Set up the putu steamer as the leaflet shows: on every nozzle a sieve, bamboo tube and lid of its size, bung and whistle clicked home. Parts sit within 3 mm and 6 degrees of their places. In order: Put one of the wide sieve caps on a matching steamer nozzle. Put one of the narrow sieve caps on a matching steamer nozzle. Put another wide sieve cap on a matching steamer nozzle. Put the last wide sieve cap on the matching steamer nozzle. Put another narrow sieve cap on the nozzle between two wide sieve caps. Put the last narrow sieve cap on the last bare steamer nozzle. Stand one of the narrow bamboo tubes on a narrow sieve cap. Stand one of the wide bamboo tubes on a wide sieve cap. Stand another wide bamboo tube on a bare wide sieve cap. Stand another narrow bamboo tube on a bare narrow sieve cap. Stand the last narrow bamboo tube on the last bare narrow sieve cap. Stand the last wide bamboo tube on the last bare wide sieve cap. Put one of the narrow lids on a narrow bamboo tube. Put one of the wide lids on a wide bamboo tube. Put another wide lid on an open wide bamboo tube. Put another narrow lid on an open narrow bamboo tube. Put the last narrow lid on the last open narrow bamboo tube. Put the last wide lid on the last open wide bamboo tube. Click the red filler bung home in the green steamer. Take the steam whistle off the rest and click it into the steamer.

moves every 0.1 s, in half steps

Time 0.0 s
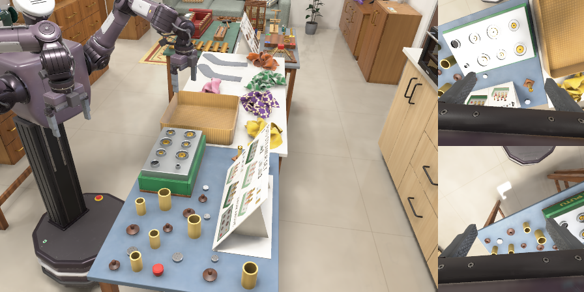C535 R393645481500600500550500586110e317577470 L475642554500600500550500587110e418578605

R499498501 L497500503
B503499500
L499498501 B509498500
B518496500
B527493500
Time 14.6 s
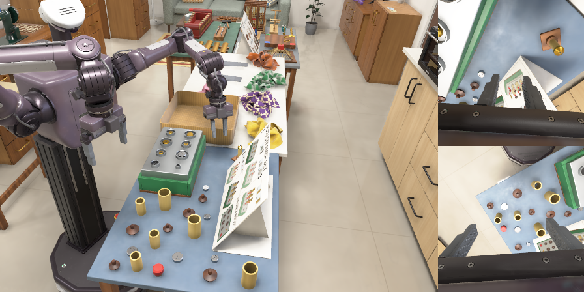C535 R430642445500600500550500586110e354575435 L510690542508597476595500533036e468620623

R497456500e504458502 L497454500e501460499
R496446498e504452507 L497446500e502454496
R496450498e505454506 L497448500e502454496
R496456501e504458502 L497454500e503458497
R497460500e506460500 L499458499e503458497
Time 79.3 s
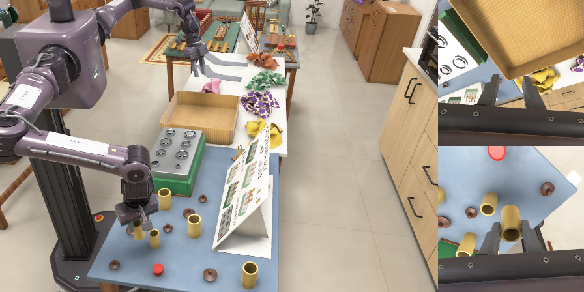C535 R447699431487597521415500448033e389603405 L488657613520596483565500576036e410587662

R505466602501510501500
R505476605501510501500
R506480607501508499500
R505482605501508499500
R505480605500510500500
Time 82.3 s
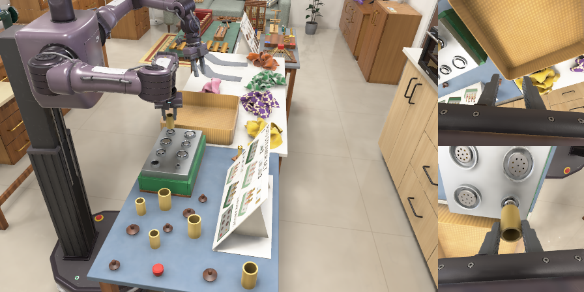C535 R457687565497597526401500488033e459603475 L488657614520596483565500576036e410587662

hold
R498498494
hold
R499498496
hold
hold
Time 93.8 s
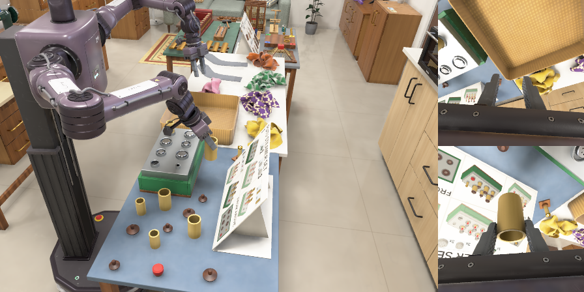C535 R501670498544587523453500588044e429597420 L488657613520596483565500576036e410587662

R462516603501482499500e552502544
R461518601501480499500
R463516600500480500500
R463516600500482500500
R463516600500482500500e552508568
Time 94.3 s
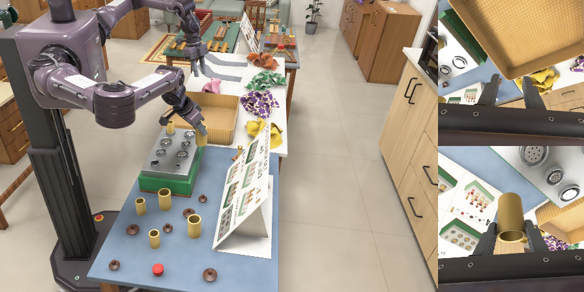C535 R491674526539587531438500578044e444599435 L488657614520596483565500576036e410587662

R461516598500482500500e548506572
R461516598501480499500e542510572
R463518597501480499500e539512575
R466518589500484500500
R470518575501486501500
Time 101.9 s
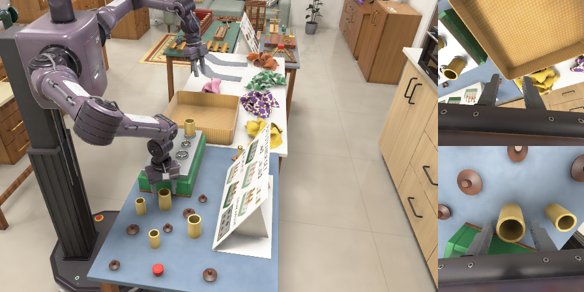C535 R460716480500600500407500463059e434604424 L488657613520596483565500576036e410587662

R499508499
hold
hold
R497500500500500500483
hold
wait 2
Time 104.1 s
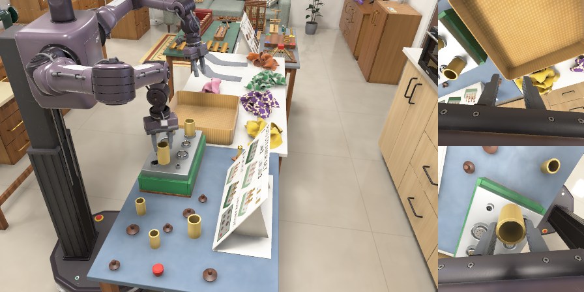C535 R458680506500600499407500463043e445584439 L488657614520596483565500576036e410587662

R488500598e549486595
R488500598e542500593
R490502597e535506594
R490502594
R489504587
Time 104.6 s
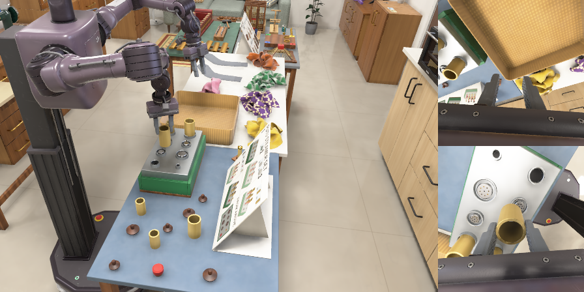C535 R456681534500600500407500463043e456583466 L488657614520596483565500576036e410587662

R490506573
R493506552
R495508531
R498504513
hold
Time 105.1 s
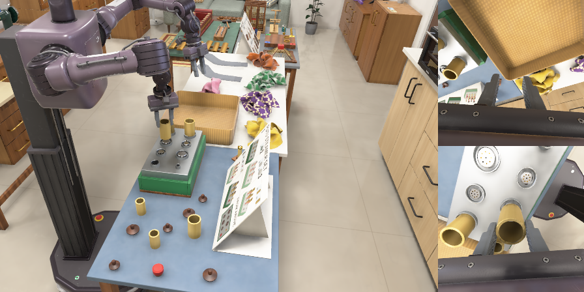C535 R454683547500600500407500463043e458585479 L488657614520596483565500576036e410587662

hold
hold
hold
hold
R497500497
hold
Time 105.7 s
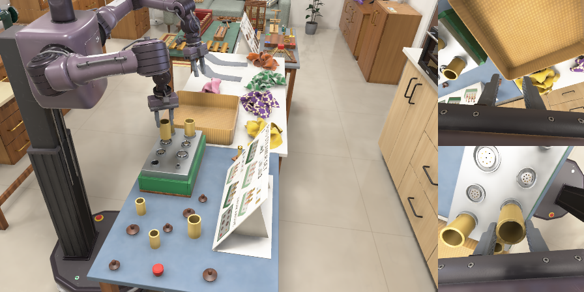C535 R454683547500600500407500463043e458585478 L488657614520596483565500576036e410587662

hold
R497498497
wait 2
R497510497
R497522497
R497524497
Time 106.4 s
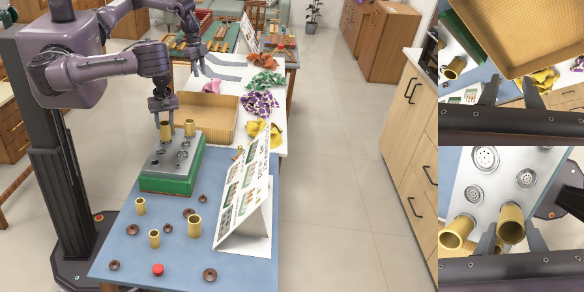C535 R454686546500600500407500463043e458587479 L488657614520596483565500576036e410587662

R499520499
R499516499
R497514497
R497510497
R499506499
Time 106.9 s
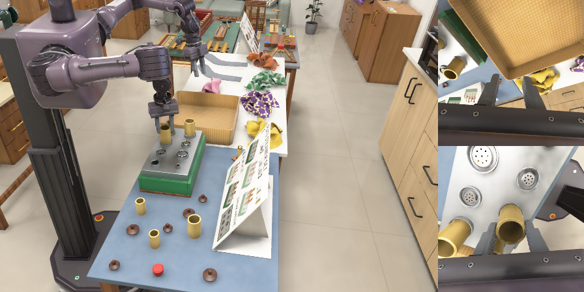C535 R454690546500600500407500463043e459590479 L488657614520596483565500576036e410587662

R499502499
hold
hold
R497500497500500500512
hold
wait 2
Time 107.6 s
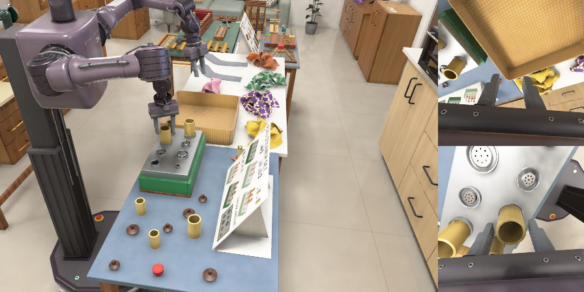C535 R454691546500600500407500463055e459590479 L488657614520596483565500576036e410587662

R499498499
hold
R499486499e499486501
R497464497
R498450486501500499493
R498446464
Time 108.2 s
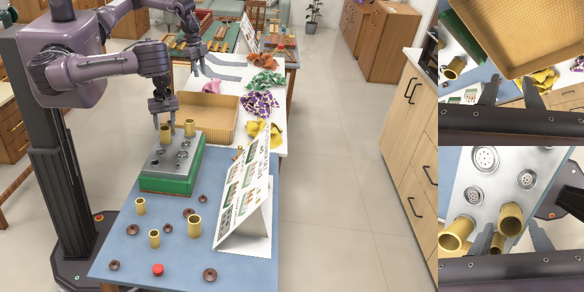C535 R454684545500600500407500463055e458586477 L488657614520596483565500576036e410587662

R498458438500500500500
R500484409
R501508395e477498408
R501524392e472504408
R501530395e467512412
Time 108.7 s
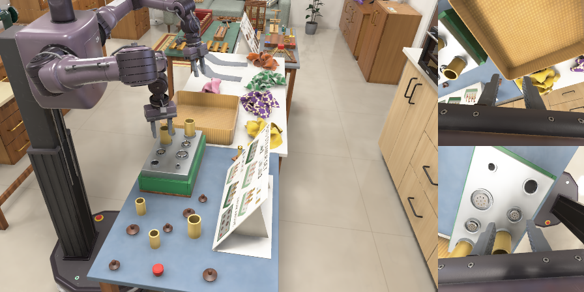C535 R455682522500600500407500463048e452583454 L488657613520596483565500576036e410587662

R499534397e462516411
R498536395e454520412
R500534394e447520416
R501534395e441520421
R501534395e434532425
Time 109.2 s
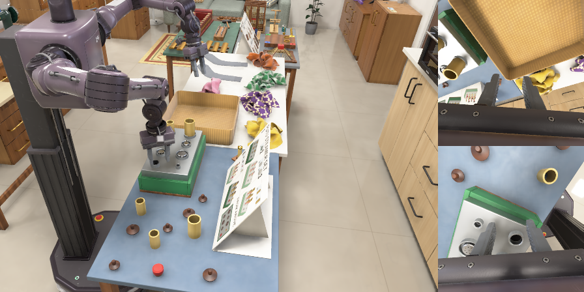C535 R455691493500600500407500463048e438588430 L488657614520596483565500576036e410587662

R501534395e425542427
R501536395e421546434
R502534394e417540442
R501534395e423532456
R502536397e427526466
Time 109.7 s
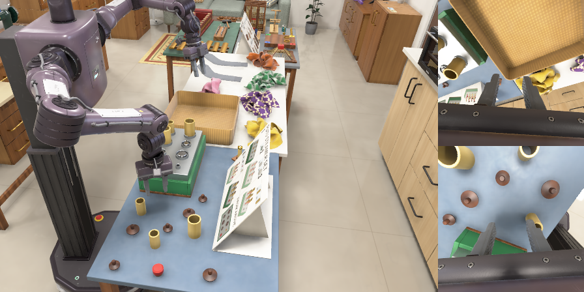C535 R456701464500600500407500463048e415599412 L488657613520596483565500576036e410587662

R502536397
R502534402
R501532414
R500528431
R499522453
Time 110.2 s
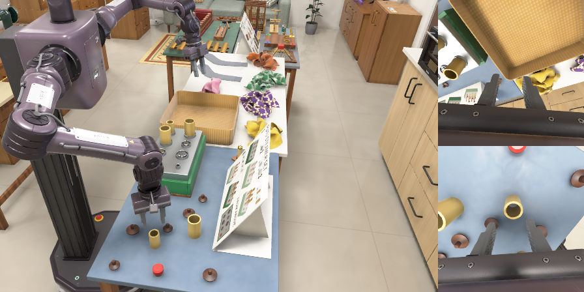C535 R457711439499600500407500463048e402602407 L488657613520596483565500576036e410587662

R500514476
R498506491
hold
R499498501
hold
hold
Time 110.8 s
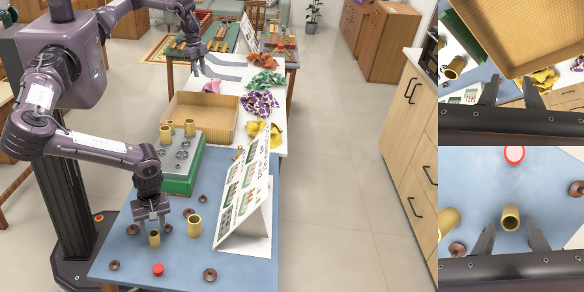C535 R457713436500600500407500463048e401603407 L488657613520596483565500576036e410587662

hold
R500498503
hold
hold
hold
R497514500
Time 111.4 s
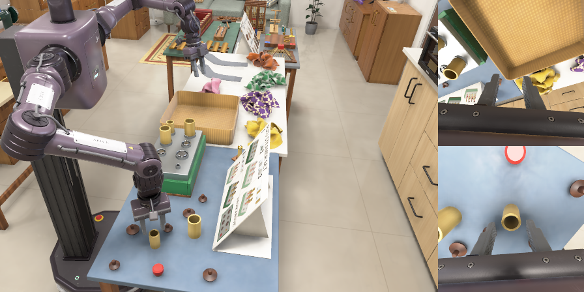C535 R457713436500600500407500463048e402603407 L488657613520596483565500576036e410587662

R497530500
R499532499
R500524500
R499514501
R496508501
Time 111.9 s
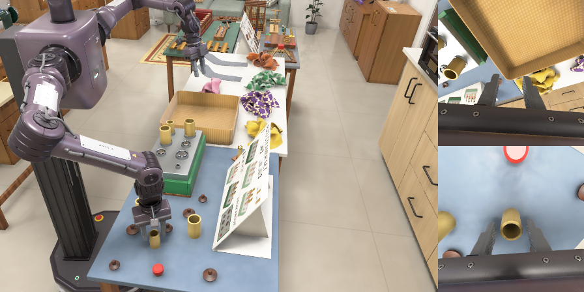C535 R457720436499600500407500463048e405604408 L488657613520597483565500576036e410587662

hold
hold
R500498500500500500482
hold
hold
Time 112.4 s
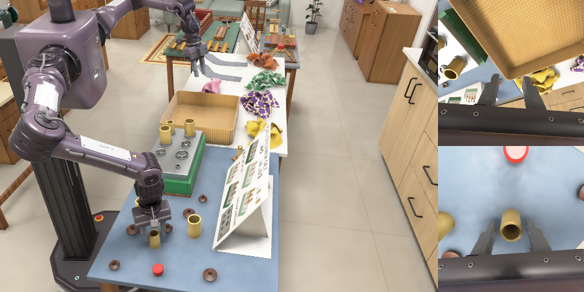C535 R457721436500600500407500463046e406604408 L488657613520596483565500576036e410587662

hold
hold
hold
R497494500499500499490
R499478501499500499490
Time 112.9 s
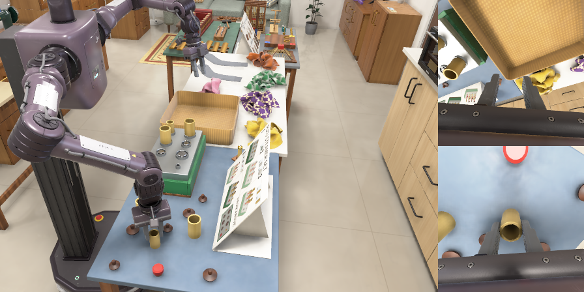C535 R457720436500600499407500463033e405604408 L488657613520596483565500576036e410587662

R498456504
R499430511
R500414521
R503412540501500501500
R506418556
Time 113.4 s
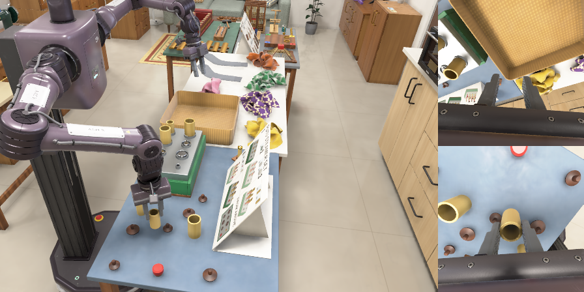C535 R458699443501600500407501463033e399602407 L487657613520596483565500576036e410587662

R511434573
R512450586
R514466594
R515476599
R515484602e590480541
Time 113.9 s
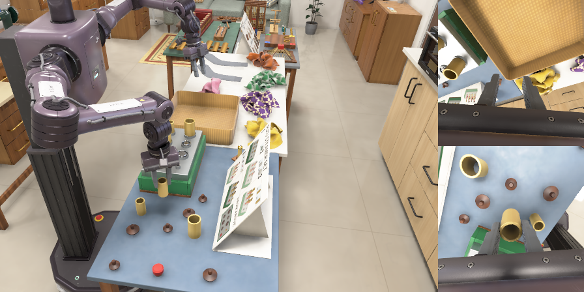C535 R462689467500600500407500463033e415598412 L488657613520597483565500576036e410587662

R513486603e592470552
R515488602e588470561
R514488600e582478569
R514486600e579472580
R515486599e571472584
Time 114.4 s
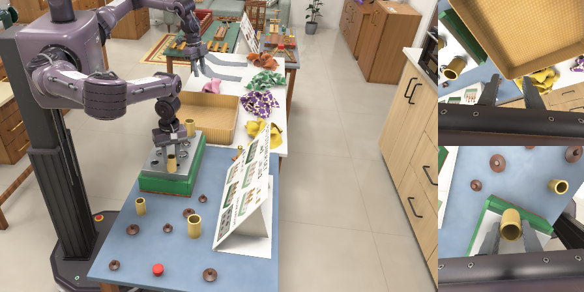C535 R467685495500600500407500463033e439591430 L488657613520596483565500576036e410587662

R515488599e563478586
R516488600e555476593
R515488599e548480597
R515488599e540492593
R515492599e534502593
